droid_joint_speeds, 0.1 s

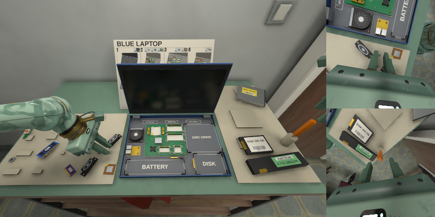R joints 116 81 -102 101 133 -117 -1, 422 -476 190, 1 0 -100, 86 -50 1, 48. L joints 94 62 -109 122 107 -61 -19, 390 194 46, 0 -41 -91, -100 1 0, 16. Torso joints 322. Base. Head -1 47. Camera 152 -1 507, 68 -1 -73, -1 -100 0

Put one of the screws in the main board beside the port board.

[0.00, 0.00, 0.00, 0.00, 0.00, 0.00, 0.00, 0.56, -0.06, -0.03, 0.00, -0.05, -0.05, 0.05, -0.03, 0.85, 0.000, 0.000, 0.000, 0.00, 0.00, 0.00]
